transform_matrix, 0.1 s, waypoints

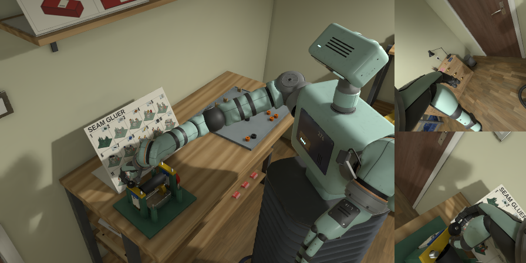R 658 -160 158, 0 0 -100, 72 -70 0, 30, tips 11 19 104, 21 62 105, 5 62 104. L 318 392 475, 0 0 -100, -94 -34 0, 81, tips 13 10 103, 18 -89 104, 3 -90 105. Base. Camera 608 659 992, -18 -77 -61, -97 23 0
right matrix: 0.696 0.718 -0.002 0.658 0.718 -0.696 0.003 -0.160 0.000 -0.003 -1.000 0.158; gripper: 0.030; thumb: 0.011 0.019 0.104; index: 0.021 0.062 0.105; middle: 0.005 0.062 0.104
left matrix: 0.340 -0.940 0.000 0.318 -0.940 -0.340 -0.002 0.392 0.002 0.000 -1.000 0.475; gripper: 0.081; thumb: 0.013 0.010 0.103; index: 0.018 -0.089 0.104; middle: 0.003 -0.090 0.105
base: 0.000 0.000 0.000

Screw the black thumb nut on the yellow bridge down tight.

right matrix: 0.677 0.736 -0.003 0.658 0.736 -0.677 0.002 -0.160 0.000 -0.003 -1.000 0.158; gripper: 0.032; thumb: 0.011 0.018 0.104; index: 0.020 0.061 0.105; middle: 0.005 0.061 0.105
left matrix: 0.340 -0.940 0.000 0.318 -0.940 -0.340 -0.001 0.392 0.001 0.000 -1.000 0.475
base: 0.000 0.000 -0.001
